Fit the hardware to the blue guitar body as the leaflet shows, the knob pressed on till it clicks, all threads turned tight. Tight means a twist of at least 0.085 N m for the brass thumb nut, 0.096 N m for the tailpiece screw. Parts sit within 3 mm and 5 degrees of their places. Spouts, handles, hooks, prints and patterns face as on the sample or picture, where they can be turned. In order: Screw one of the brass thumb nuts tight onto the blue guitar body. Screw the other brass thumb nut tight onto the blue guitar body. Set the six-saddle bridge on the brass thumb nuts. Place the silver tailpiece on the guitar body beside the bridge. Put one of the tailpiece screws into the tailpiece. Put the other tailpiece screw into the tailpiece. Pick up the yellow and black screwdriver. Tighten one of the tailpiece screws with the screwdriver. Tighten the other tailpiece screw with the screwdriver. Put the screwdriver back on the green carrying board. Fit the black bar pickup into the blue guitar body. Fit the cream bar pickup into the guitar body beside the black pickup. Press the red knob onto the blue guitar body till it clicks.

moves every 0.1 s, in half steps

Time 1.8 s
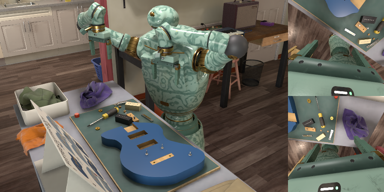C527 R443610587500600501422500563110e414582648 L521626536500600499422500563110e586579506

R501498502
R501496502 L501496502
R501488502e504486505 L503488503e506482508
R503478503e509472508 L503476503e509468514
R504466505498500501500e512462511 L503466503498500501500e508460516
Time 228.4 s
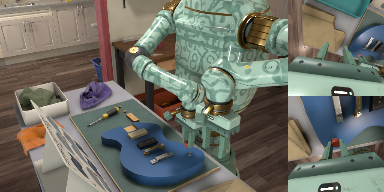C527 R537661462498600501451498587023e489591516 L544622401500600499442501581045e614554391

R519508488500496500500e521512491
R507504495498498499500
hold
hold
R499500502
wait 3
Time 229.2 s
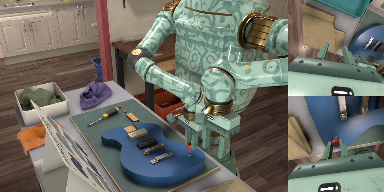C527 R539662461498600500450499586023e492592515 L544622401500600499442501581045e614554391

R500502500
R500506500
R500510500
R499510502
R499510502
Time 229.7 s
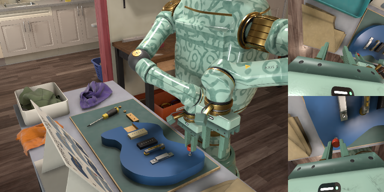C527 R538664461498600500450499586023e492593515 L544622401500600499442501581045e614554391

R500512500
R500512500
R500510500
R500510500
R500510500
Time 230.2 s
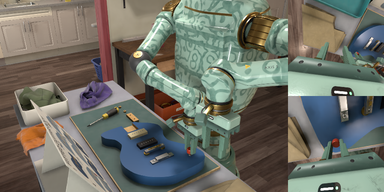C527 R538667461498600500450499586023e494595515 L544622401500600499442501581045e614554391

R499510502
R499510502
R500510500
R500510500
R500500500
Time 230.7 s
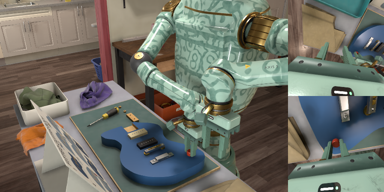C527 R538670461498600500450499586023e494596516 L544622401500600499442501581045e614554391

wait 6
R499500502
R501498503
hold
hold
R500502500
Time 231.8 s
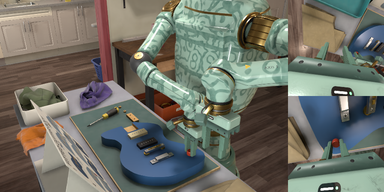C527 R538670461498600500450499586023e494596516 L544622401500600499442501581045e614554391

R500504500
R502506501
hold
R500500500
hold
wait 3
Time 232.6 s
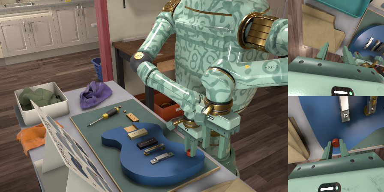C527 R538670461498600500450499586023e494596516 L544622401500600499442501581045e614554391

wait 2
R501498503
hold
R502498501
R502500501
R502502501
R502506501
hold
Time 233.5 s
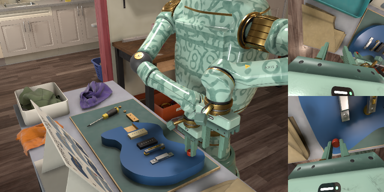C527 R539670461498600500450499586023e494596515 L544622401500600499442501581045e614554391

R500500500
hold
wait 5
R501498503
hold
hold
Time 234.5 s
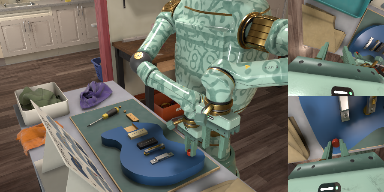C527 R538670461498600500450499586023e494596516 L544622401500600499442501581045e614554391

hold
R502502504
R502504504
R502506504
hold
R502500501
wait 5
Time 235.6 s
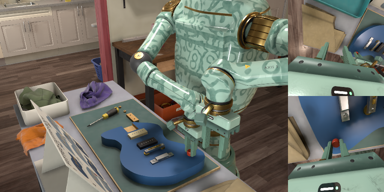C527 R539670461498600500450499586023e494596515 L544622401500600499442501581045e614554391

R501478503
R501458503501500498500
R499460502
R499474502
R500486500
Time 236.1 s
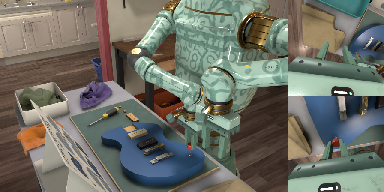C527 R539662462499600501450499586023e492592515 L544622401500600499442501581045e614554391

hold
hold
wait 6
R500502500
R500506500
R499510502
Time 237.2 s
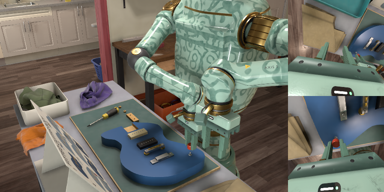C527 R539663461499600501450499586023e492592514 L544622401500600499442501581045e614554391

R499512502
R500512500
R500510500
R500508500
R500510500
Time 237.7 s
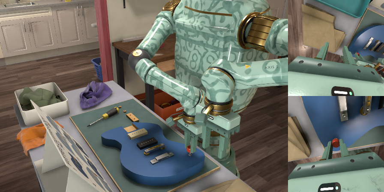C527 R538666461499600501450499586023e493593515 L544622401500600499442501581045e614554391

R500510500
R500510500
R502512501
R499512502
R500510500
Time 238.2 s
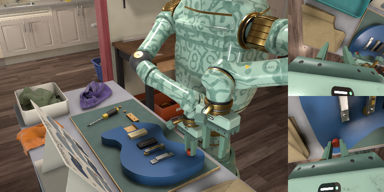C527 R538669461499600501450499586023e494595515 L544622401500600499442501581045e614554391

R500510500
R499508502
R500500500
hold
hold
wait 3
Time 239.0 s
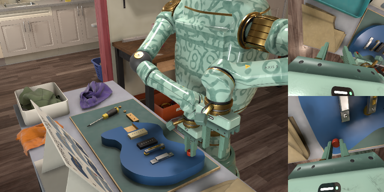C527 R538670461499600501450499586023e494595515 L544622401500600499442501581045e614554391

R499500502
R501498503
hold
hold
hold
R501502503
R501506503
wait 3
R500502500
R500498500
hold
hold
R500502500
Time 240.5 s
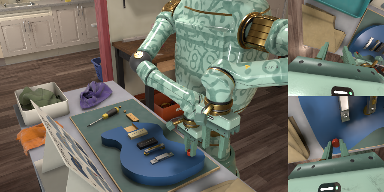C527 R538670461499600501450499586023e494595515 L544622401500600499442501581045e614554391

R500506500
hold
R500500500
hold
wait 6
R501498503
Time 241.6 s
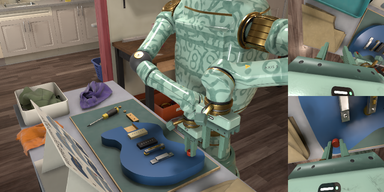C527 R538670461499600501450499586023e494595515 L544622401500600499442501581045e614554391

hold
hold
R502502501
R502506501
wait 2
R499508502
R499510502
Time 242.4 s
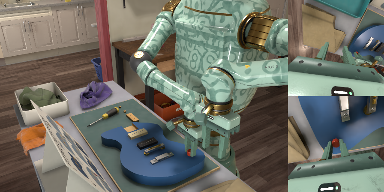C527 R539670461499600500450499586023e494595515 L544622401500600499442501581045e614554391

R499514502
R499520502
R499524502
R501526503
R501528503
R501530503
hold
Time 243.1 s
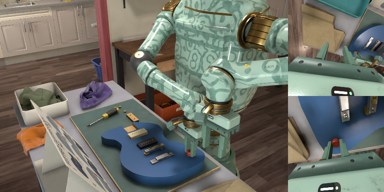C527 R538670461498600500450499586023e494595515 L544622401500600499442501581045e614553391

hold
R501518503
R501508503
R501502503
R501498503
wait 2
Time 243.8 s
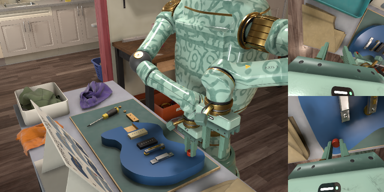C527 R538670461499600500450499586023e494595515 L544622401500600499442501581045e614554391

hold
R501498503502500501512
hold
R502498501500500500500
R500498500
hold
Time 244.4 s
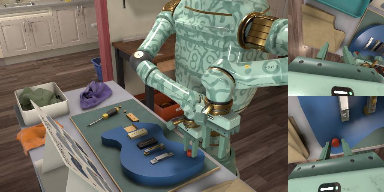C527 R538670461499600500450499586035e494595515 L544622401500600499442501581045e614554391

hold
hold
R500484500
R499466502
R494444506
R487430511e468462503
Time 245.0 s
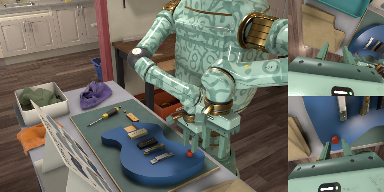C527 R538662462499600500450499586035e491590514 L544622401500600499442501581045e614554391

R465432526e451464521
R443442539
R430450545
R429456547
R440464542
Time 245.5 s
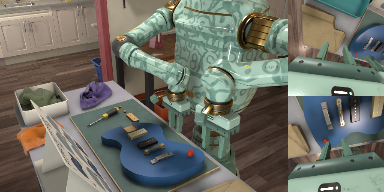C527 R523647472499600500450499586035e475580525 L544622401500600499442501581045e614554391

R453472533
R469482522
R482490511
R493496505
R498498503
